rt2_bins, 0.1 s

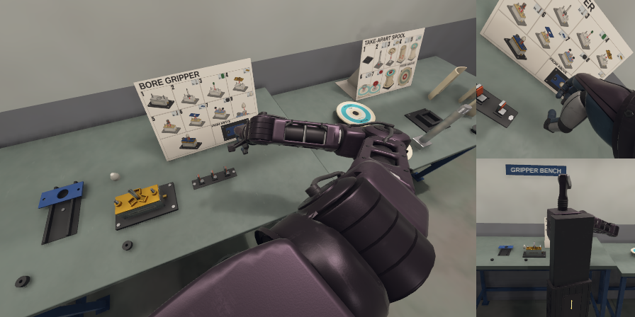R 414 -285 116, 1 2 -100, 96 -28 0, 14, tips 14 20 90, 14 58 91, 5 36 63, -9 34 55, -18 33 50. Base. Camera 107 -46 617, 45 -33 -83, -60 -80 0

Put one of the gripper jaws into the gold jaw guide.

0 128 138 125 128 128 128 209 128 128 128 128 128 128 128 128 128 128 128 128 128 128 128 128 128 128
